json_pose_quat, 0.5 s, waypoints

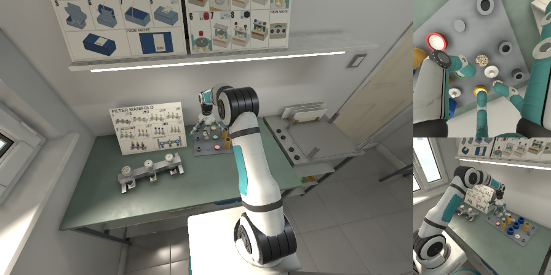R 699 51 98, 0 0 -100, 100 1 0, 40, tips 0 -28 133, 113 -37 129, 16 23 133, -16 22 133, -109 -36 133. Base. Camera 20 174 817, 65 -12 -75, -18 -98 0
{"arm": {"position": [0.699, 0.051, 0.098], "rotation": [0.001, 0.704, 0.710, -0.001], "gripper": 0.040, "thumb": [0.000, -0.028, 0.133], "index": [0.113, -0.037, 0.129], "middle": [0.016, 0.023, 0.133], "ring": [-0.016, 0.022, 0.133], "little": [-0.109, -0.036, 0.133]}, "base": [0.000, 0.000, 0.000]}

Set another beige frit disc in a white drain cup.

{"arm": {"position": [0.697, 0.052, 0.016], "rotation": [0.000, 0.729, 0.684, 0.000], "gripper": 0.043, "thumb": [0.000, -0.029, 0.133], "middle": [0.017, 0.024, 0.133], "ring": [-0.017, 0.023, 0.133], "little": [-0.113, -0.036, 0.129]}}
